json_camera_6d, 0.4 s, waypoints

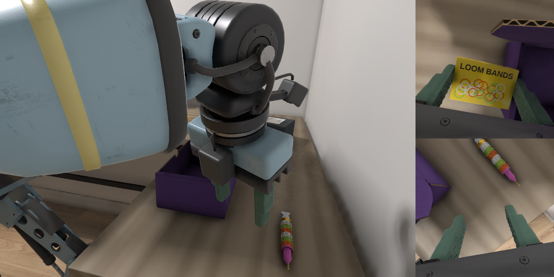R 45 86 348, 13 80 58, 71 34 -62, 56. L 43 -28 707, 18 96 21, -36 26 -90, 79. Base. Camera 1096, 4 -95 -32
{"right": {"position": [0.045, 0.086, 0.348], "rotation": [0.690, -0.495, 0.528, 0.712, 0.336, -0.617], "gripper": 0.056}, "left": {"position": [0.043, -0.028, 0.707], "rotation": [0.917, -0.085, -0.391, -0.359, 0.257, -0.897], "gripper": 0.079}, "base": [0.000, 0.000, 0.000]}

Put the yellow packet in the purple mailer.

{"right": {"position": [0.133, 0.101, 0.409], "rotation": [0.257, -0.652, 0.714, 0.965, 0.129, -0.229], "gripper": 0.056}, "left": {"position": [0.030, 0.008, 0.593], "rotation": [0.939, -0.163, -0.302, -0.243, 0.308, -0.920], "gripper": 0.078}, "base": [0.000, 0.000, 0.000]}
